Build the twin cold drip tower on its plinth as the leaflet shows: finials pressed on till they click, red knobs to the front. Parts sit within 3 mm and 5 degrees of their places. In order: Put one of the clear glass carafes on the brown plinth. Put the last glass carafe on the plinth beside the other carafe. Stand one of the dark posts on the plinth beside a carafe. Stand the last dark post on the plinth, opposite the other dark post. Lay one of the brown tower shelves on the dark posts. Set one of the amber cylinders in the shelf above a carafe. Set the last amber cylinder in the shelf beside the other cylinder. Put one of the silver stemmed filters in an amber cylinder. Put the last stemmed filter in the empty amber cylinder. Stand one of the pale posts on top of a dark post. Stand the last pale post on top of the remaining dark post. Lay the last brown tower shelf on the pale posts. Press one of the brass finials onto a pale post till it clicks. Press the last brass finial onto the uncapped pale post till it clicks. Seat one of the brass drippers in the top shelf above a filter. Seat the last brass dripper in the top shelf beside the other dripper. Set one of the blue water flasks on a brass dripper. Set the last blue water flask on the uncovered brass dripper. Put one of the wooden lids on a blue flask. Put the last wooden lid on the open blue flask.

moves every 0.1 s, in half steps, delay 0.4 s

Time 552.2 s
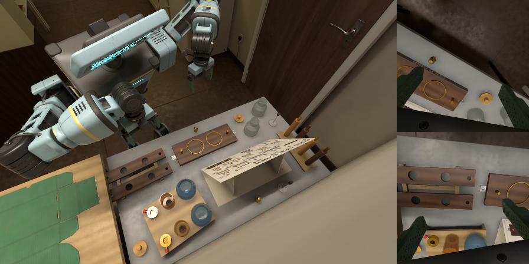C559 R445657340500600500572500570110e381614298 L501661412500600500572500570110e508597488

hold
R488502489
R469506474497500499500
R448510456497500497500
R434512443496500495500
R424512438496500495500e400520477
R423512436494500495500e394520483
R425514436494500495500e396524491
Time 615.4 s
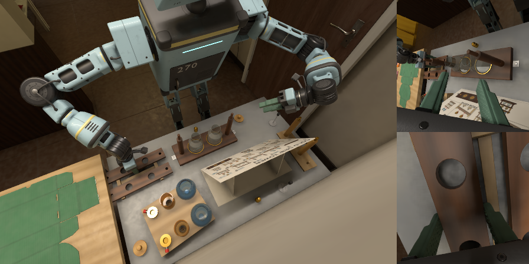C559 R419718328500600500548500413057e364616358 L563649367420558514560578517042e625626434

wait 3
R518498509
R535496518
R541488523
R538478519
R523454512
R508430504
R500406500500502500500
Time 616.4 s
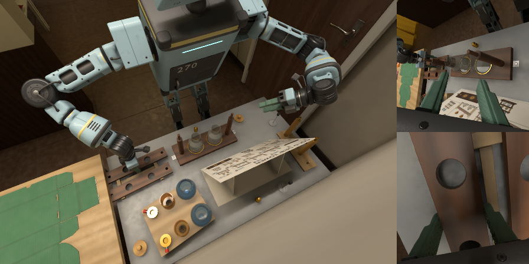C559 R424717331500600500548500413057e365619357 L563649367420558514560578517042e625626434

R500392500
R501388502
R501388502
R502388499500502500500
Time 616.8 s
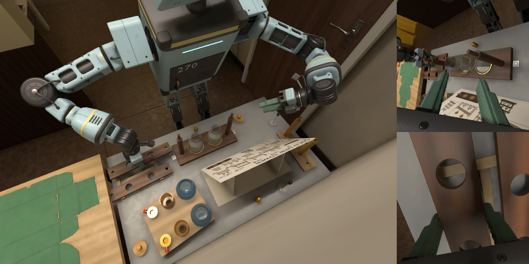C559 R428705333500600500548500412057e363612359 L563649367420558514560578517042e625626434

R508390498e493482517
R523394495
R544402492500502500500
R570426488
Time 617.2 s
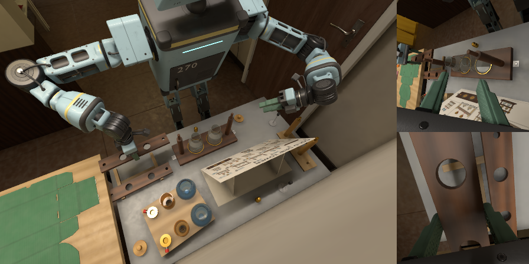C559 R428681333500600500548500412057e360601365 L563649367420558514560578517042e625626434

R593446481
R604472477
R611488479500502500500
R613498481e614542409
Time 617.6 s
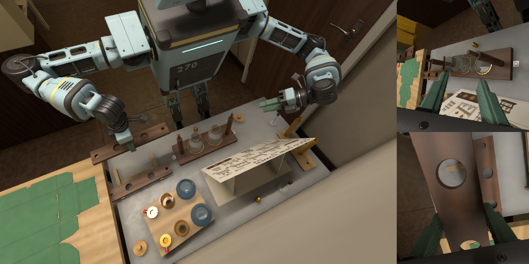C559 R434659332500600499546499411057e364606358 L563649367420558514560578517042e625626434

R615500480e607508422
R613502487e605482435
R612504496499502498500e596470446
R612506508e601472455
